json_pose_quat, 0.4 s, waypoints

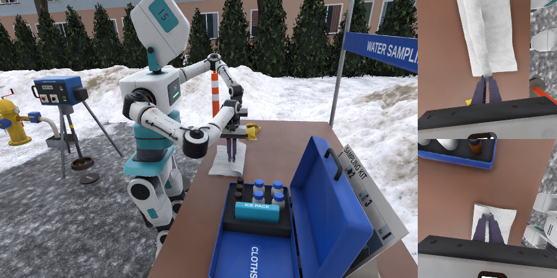R 420 -103 91, 0 1 -100, -100 6 0, 9. L 430 189 91, 0 0 -100, -100 6 0, 9. Base. Camera 479 -1127 667, -15 90 -42, 99 14 -5
{"right": {"position": [0.420, -0.103, 0.091], "rotation": [0.001, -0.685, 0.728, 0.003], "gripper": 0.009}, "left": {"position": [0.430, 0.189, 0.091], "rotation": [0.003, -0.685, 0.729, 0.000], "gripper": 0.009}, "base": [0.000, 0.000, 0.000]}

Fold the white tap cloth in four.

{"right": {"position": [0.385, -0.100, 0.065], "rotation": [0.000, -0.685, 0.728, 0.004], "gripper": 0.006}, "left": {"position": [0.395, 0.193, 0.064], "rotation": [0.002, -0.684, 0.729, 0.001], "gripper": 0.006}}
